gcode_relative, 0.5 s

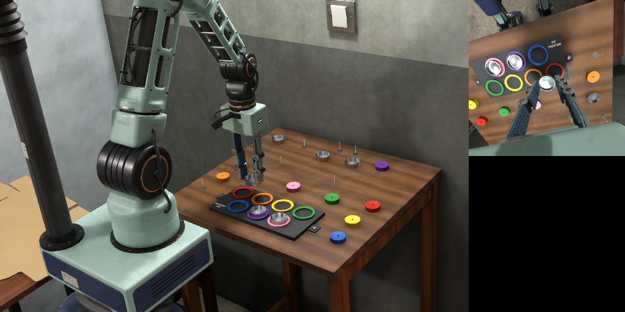R 418 62 75, 0 0 -100, -1 100 0, 39. Base. Camera -661 -924 882, 64 61 -46, 65 -76 -11

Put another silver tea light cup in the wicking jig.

G91 G1 X-58.1 Y-6.8 Z-13.1 A0.0 B0.0 C0.0 S38.7
